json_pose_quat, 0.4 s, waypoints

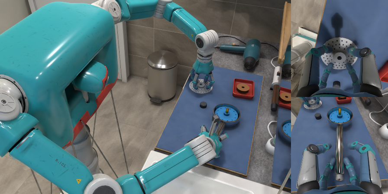R 508 93 49, 9 77 -64, 64 -53 -55, 46, tips 0 -36 123, 35 0 123, 0 24 125, -24 0 125. L 395 419 30, 0 0 -100, 38 92 1, 52, tips 0 32 123, 32 0 123, 0 -33 123, -32 0 123. Base. Camera 544 -600 832, -28 70 -66, 93 36 -2
{"right": {"position": [0.508, 0.093, 0.049], "rotation": [0.384, -0.855, -0.293, -0.186], "gripper": 0.046, "thumb": [0.000, -0.036, 0.123], "index": [0.035, 0.000, 0.123], "middle": [0.000, 0.024, 0.125], "ring": [-0.024, 0.000, 0.125]}, "left": {"position": [0.395, 0.419, 0.030], "rotation": [0.002, 0.195, 0.981, 0.003], "gripper": 0.052, "thumb": [0.000, 0.032, 0.123], "index": [0.032, 0.000, 0.123], "middle": [0.000, -0.033, 0.123], "ring": [-0.032, 0.000, 0.123]}, "base": [0.000, 0.000, 0.000]}

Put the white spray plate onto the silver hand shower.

{"right": {"gripper": 0.032, "index": [0.036, 0.000, 0.124], "middle": [0.000, 0.016, 0.123], "ring": [-0.016, 0.000, 0.123]}, "left": {"position": [0.394, 0.419, 0.027], "rotation": [0.001, 0.195, 0.981, -0.001]}}
